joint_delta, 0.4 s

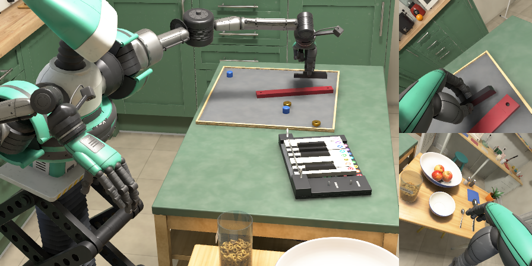R joints 61 112 -22 132 -79 69 -147, 402 -331 218, 1 0 -100, 100 1 1, 96, tips 15 -12 123, 21 106 124, 4 106 125, -13 107 122, -28 104 102. L joints 123 73 -120 49 64 -82 86, 443 768 67, 1 1 -100, 30 -95 0, 6, tips 15 -38 124, 24 -58 125, 6 -59 125, -10 -41 57, -22 -41 52. Torso joints 180. Base. Camera 1086 -1215 915, -42 78 -46, 89 45 -4

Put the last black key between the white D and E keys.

R500500498501499498500500t500500500 L544493510691483351665494t502485494i498509497m500507497r500499499l500499499 T501 B500500500
